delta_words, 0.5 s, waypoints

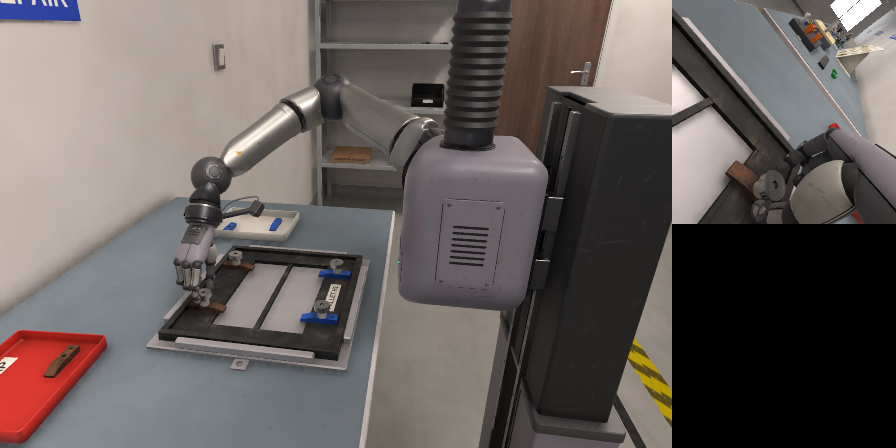R -227 415 669, 0 100 0, -20 -1 -98, 20, tips 13 17 104, 13 62 105, 6 37 62, -8 34 55. Base. Camera 458, 0 40 92, 100 0 0

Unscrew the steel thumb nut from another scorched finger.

R right 0 ccw 3 close 10t500507500i500492500m500500500r500500500 B500500500
